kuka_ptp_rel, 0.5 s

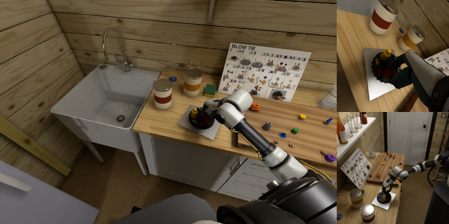R joints -5 47 118 35 -70 23, 431 -384 985, 0 1 -100, 100 -2 0, 21, tips 14 29 124, 24 64 125, 6 66 125, -10 43 56, -22 42 51. Torso joints 447. Base. Head -21 48. Camera 64 -34 1548, 62 -24 -75, -36 -93 0

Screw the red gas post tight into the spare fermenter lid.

PTP_REL {A1 12.17, A2 -26.09, A3 -6.82, A4 -41.21, A5 -23.56, A6 22.99}
GRIP(5.3)
SET_thumb({thumb_x 2.6, thumb_y -0.1, thumb_z 0.5})
SET_middle({middle_x -0.1, middle_y -1.2, middle_z -0.6})
